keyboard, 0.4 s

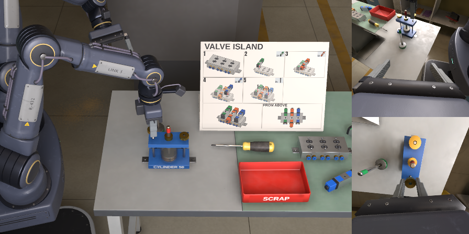R -76 1096 1132, 0 100 0, 20 0 -98, 29. L -208 1058 1421, 35 65 -67, -91 6 -41, 110. Base. Camera 2037, 0 68 73, 100 0 0

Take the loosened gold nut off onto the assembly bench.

R> a29 r1 s25 e30 x29
